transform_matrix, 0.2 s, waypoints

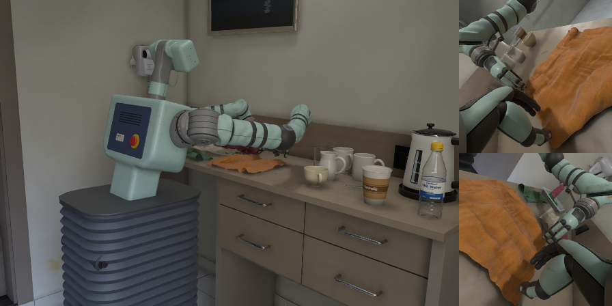R 647 -112 885, 6 0 -100, -4 100 0, 34, tips 12 16 105, 17 62 106, 3 62 105. L 638 29 884, 5 0 -100, -4 100 0, 34, tips 13 -16 104, 18 -63 105, 4 -63 105. Base. Camera -782 -1291 1259, 68 71 -20, 73 -69 2
right matrix: -0.998 -0.039 0.055 0.647 -0.039 0.999 -0.001 -0.112 -0.055 -0.003 -0.998 0.885; gripper: 0.034; thumb: 0.012 0.016 0.105; index: 0.017 0.062 0.106; middle: 0.003 0.062 0.105
left matrix: -0.998 -0.037 0.052 0.638 -0.037 0.999 0.005 0.029 -0.053 0.003 -0.999 0.884; gripper: 0.034; thumb: 0.013 -0.016 0.104; index: 0.018 -0.063 0.105; middle: 0.004 -0.063 0.105
base: 0.000 0.000 0.000

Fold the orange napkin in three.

right matrix: -0.998 -0.039 0.055 0.648 -0.039 0.999 0.000 -0.111 -0.055 -0.002 -0.998 0.883; index: 0.017 0.063 0.106
left matrix: -0.998 -0.037 0.052 0.638 -0.037 0.999 0.004 0.028 -0.053 0.002 -0.999 0.881; thumb: 0.012 -0.016 0.105; index: 0.018 -0.062 0.105; middle: 0.004 -0.062 0.105
